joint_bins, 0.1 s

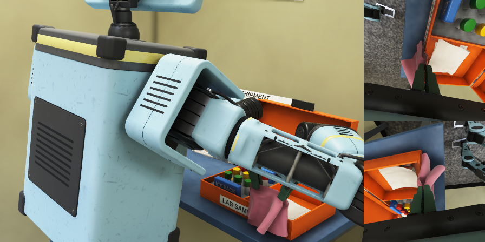R joints 63 64 -66 124 80 -67 -38, 372 -213 131, 12 41 -90, -99 -2 -14, 2. L joints 87 0 -91 93 68 -82 5, 373 -122 131, 14 -16 -98, 99 3 14, 4. Torso joints 511. Base. Camera -511 -827 636, 62 73 -28, 76 -65 2

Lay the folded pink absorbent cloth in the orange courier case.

130 122 128 118 129 125 123 11 127 127 129 118 132 130 118 6 128 128 128 128
